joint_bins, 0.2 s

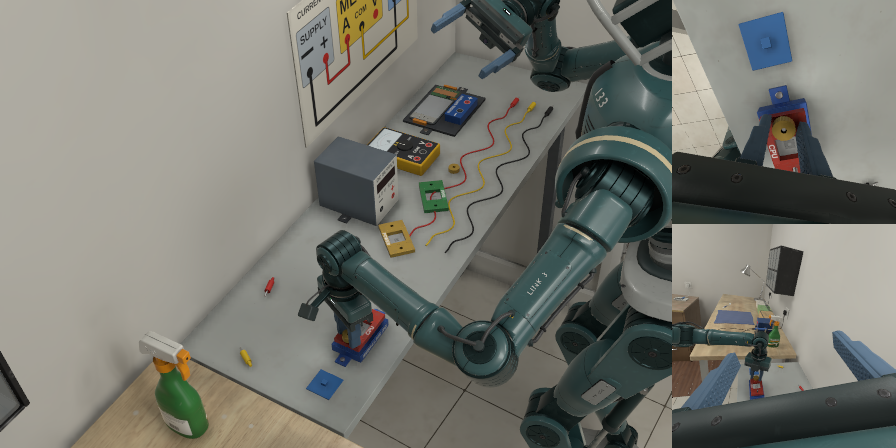R joints 55 18 -29 133 -118 65 -7, 372 44 457, 35 94 -7, 87 -29 40, 110. L joints 29 58 -29 95 -118 96 79, 438 406 49, 0 0 -100, 87 -49 0, 31. Torso joints 444. Base. Camera -97 1224 1214, 40 -62 -67, -87 -48 -9

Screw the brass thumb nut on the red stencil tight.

128 128 128 128 128 128 128 255 123 123 138 128 122 134 214 71 128 128 128 128
